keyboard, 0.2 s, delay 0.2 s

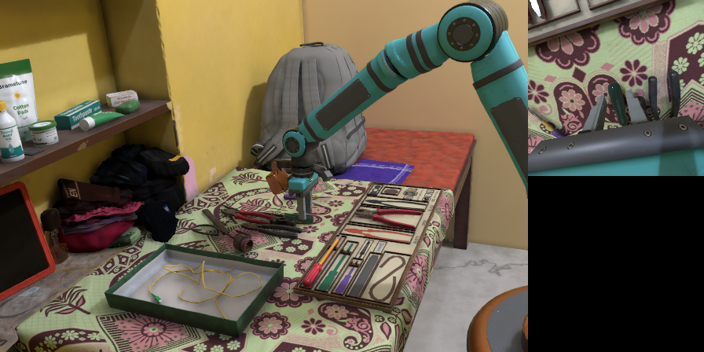R 65 693 1459, 0 100 0, -47 0 -88, 34. Base. Camera 725, -3 36 93, 100 8 0

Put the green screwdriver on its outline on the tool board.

> x3
